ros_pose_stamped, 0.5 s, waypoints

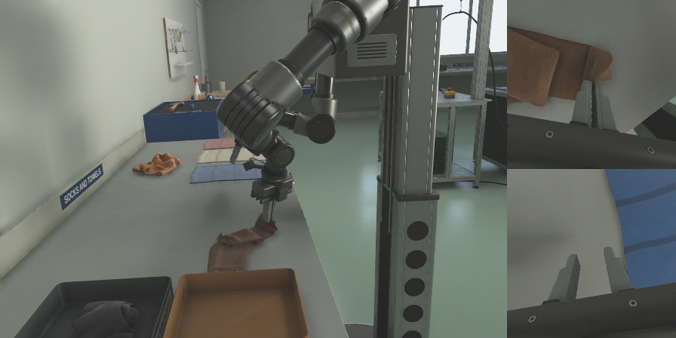R 418 -347 925, 42 1 -91, 3 -100 1, 32. L 306 107 868, 13 -23 -96, -78 -63 4, 3. Base. Camera 338 1214 1321, 0 -96 -27, -100 1 -5
right_pose: {position: {x: 0.4182, y: -0.3467, z: 0.9246}, orientation: {x: -0.977, y: -0.013, z: -0.214, w: 0.000}}
right_gripper: {position: 0.0325}
left_pose: {position: {x: 0.3062, y: 0.1074, z: 0.8679}, orientation: {x: 0.896, y: -0.424, z: 0.110, w: 0.076}}
left_gripper: {position: 0.0032}
base: {forward: 0.0000, left: 0.0000, turn_left: 0.000}

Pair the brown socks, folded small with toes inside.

right_pose: {position: {x: 0.4180, y: -0.3466, z: 0.9246}, orientation: {x: -0.977, y: -0.013, z: -0.214, w: 0.000}}
left_pose: {position: {x: 0.3551, y: 0.1469, z: 0.9086}, orientation: {x: 0.883, y: -0.430, z: 0.059, w: 0.179}}
left_gripper: {position: 0.0006}
